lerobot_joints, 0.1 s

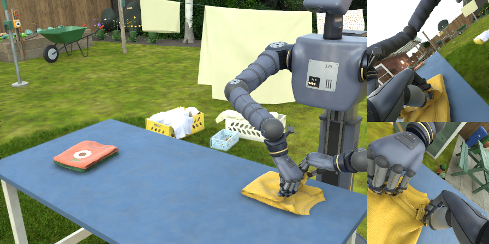R joints 76 2 -90 63 88 -64 -30, 542 91 68, -1 -26 -97, 3 97 -26, 1, tips 16 36 125, 22 52 126, 4 53 127, -13 47 122, -28 49 109. L joints 34 58 -63 109 126 -37 -80, 399 93 68, 4 -51 -86, -7 86 -51, 0, tips 16 -39 125, 22 -54 127, 4 -51 127, -13 -48 122, -27 -49 109. Torso joints 708. Base. Camera 1638 676 785, -68 -64 -35, -68 74 -4
{"right_j1.pos": 75.7, "right_j2.pos": 2.4, "right_j3.pos": -90.2, "right_j4.pos": 62.9, "right_j5.pos": 88.4, "right_j6.pos": -63.5, "right_j7.pos": -30.2, "right_grip.pos": 1, "right_thumb_x.pos": 16.0, "right_thumb_y.pos": 36.5, "right_thumb_z.pos": 125.3, "right_index_x.pos": 21.5, "right_index_y.pos": 52.5, "right_index_z.pos": 126.0, "right_middle_x.pos": 4.2, "right_middle_y.pos": 53.0, "right_middle_z.pos": 127.1, "right_ring_x.pos": -12.6, "right_ring_y.pos": 47.1, "right_ring_z.pos": 121.8, "right_little_x.pos": -28.1, "right_little_y.pos": 49.4, "right_little_z.pos": 109.2, "left_j1.pos": 34.3, "left_j2.pos": 57.9, "left_j3.pos": -63.1, "left_j4.pos": 109.1, "left_j5.pos": 125.8, "left_j6.pos": -37.4, "left_j7.pos": -80.4, "left_grip.pos": 0, "left_thumb_x.pos": 15.6, "left_thumb_y.pos": -39.1, "left_thumb_z.pos": 124.7, "left_index_x.pos": 22.0, "left_index_y.pos": -54.5, "left_index_z.pos": 126.9, "left_middle_x.pos": 3.8, "left_middle_y.pos": -51.1, "left_middle_z.pos": 127.4, "left_ring_x.pos": -12.6, "left_ring_y.pos": -47.7, "left_ring_z.pos": 122.0, "left_little_x.pos": -27.1, "left_little_y.pos": -48.8, "left_little_z.pos": 109.4, "t1.pos": 707.5, "forward.pos": 0.0, "left.pos": 0.0, "turn_left.pos": 0.0}

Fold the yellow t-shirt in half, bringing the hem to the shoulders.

{"right_j1.pos": 75.4, "right_j2.pos": 1.0, "right_j3.pos": -90.5, "right_j4.pos": 61.3, "right_j5.pos": 87.9, "right_j6.pos": -63.4, "right_j7.pos": -30.2, "right_grip.pos": 0, "right_thumb_x.pos": 22.1, "right_thumb_y.pos": 85.5, "right_thumb_z.pos": 95.2, "right_index_x.pos": 18.1, "right_index_y.pos": 25.2, "right_index_z.pos": 111.1, "right_middle_x.pos": 5.2, "right_middle_y.pos": 35.2, "right_middle_z.pos": 117.6, "right_ring_x.pos": -12.6, "right_ring_y.pos": 47.8, "right_ring_z.pos": 121.8, "right_little_x.pos": -27.9, "right_little_y.pos": 50.1, "right_little_z.pos": 109.1, "left_j1.pos": 32.2, "left_j2.pos": 57.9, "left_j3.pos": -61.4, "left_j4.pos": 107.7, "left_j5.pos": 128.4, "left_j6.pos": -38.7, "left_j7.pos": -83.9, "left_grip.pos": 0, "left_thumb_x.pos": 22.0, "left_thumb_y.pos": -85.5, "left_thumb_z.pos": 95.1, "left_index_x.pos": 18.0, "left_index_y.pos": -23.9, "left_index_z.pos": 111.3, "left_middle_x.pos": 5.4, "left_middle_y.pos": -33.6, "left_middle_z.pos": 117.2, "left_ring_x.pos": -12.6, "left_ring_y.pos": -47.3, "left_ring_z.pos": 121.8, "left_little_x.pos": -27.5, "left_little_y.pos": -49.6, "left_little_z.pos": 109.4, "t1.pos": 707.5, "forward.pos": 0.0, "left.pos": 0.0, "turn_left.pos": 0.0}
